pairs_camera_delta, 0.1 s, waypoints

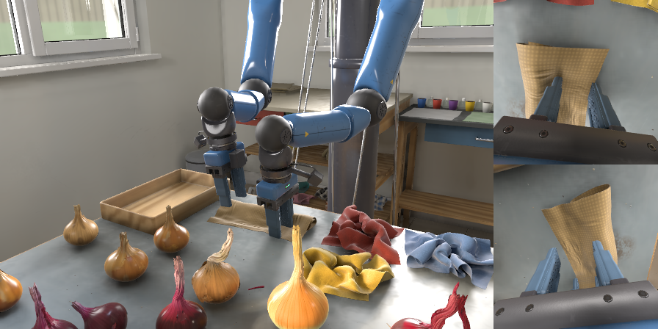R -32 76 1020, 17 94 29, 58 -33 74, 48. L 77 140 969, 10 91 39, -59 37 -72, 39. Base. Camera 452, -3 -95 -31

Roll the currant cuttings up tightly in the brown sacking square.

R: position x=+20 y=-2 z=+5 rotation rx=-1.3 ry=-0.1 rz=-1.3 grip=+5 | L: position x=+1 y=+3 z=+2 rotation rx=+1.0 ry=+0.4 rz=-0.7 grip=+1 | base forward=+0 left=+0 turn_left=+0.0
